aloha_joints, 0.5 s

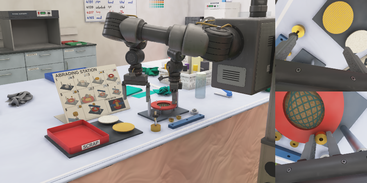R joints 95 4 -128 81 -53 11 -49, 555 -95 73, 0 0 -100, 61 -79 0, 25. L joints 102 31 -114 103 -70 6 98, 519 235 172, 0 0 -100, 90 44 0, 110. Torso joints 789. Base. Camera -500 1137 596, 72 -64 -28, -67 -74 -2
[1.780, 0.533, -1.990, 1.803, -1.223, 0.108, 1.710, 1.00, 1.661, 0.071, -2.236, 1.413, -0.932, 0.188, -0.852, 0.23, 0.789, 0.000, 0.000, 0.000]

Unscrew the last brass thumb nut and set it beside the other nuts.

[1.783, 0.533, -1.989, 1.804, -1.225, 0.111, 1.710, 1.00, 1.678, 0.064, -2.259, 1.426, -0.910, 0.195, -2.027, 0.13, 0.787, 0.000, 0.000, 0.000]
